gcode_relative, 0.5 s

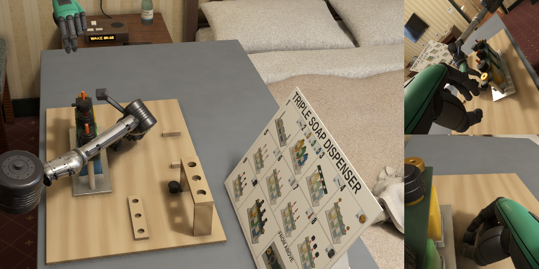R 568 77 27, -44 24 -86, 47 88 0, 10, tips 15 29 125, 15 64 126, 6 44 74, -10 40 66, -22 39 60. L 473 282 203, 12 -27 -95, -16 94 -29, 20, tips 15 -29 124, 24 -64 126, 6 -64 126, -10 -40 66, -22 -39 60. Base. Camera 483 -1174 902, 20 80 -56, 98 -22 4

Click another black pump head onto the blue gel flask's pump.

T1 G91 G1 X0.0 Y0.0 Z0.0 A0.0 B0.0 C0.0 S0.0
T1 M100 (thumb) 0.9 4.4 -1.4
T1 M100 (index) 0.8 -5.2 -1.3
T1 M100 (middle) 0.1 -0.2 -3.8
T1 M100 (ring) 0.1 0.6 -2.8
T1 M100 (little) 0.8 0.0 -2.1
T2 G91 G1 X0.0 Y0.0 Z0.0 A0.0 B0.0 C0.0 S20.7
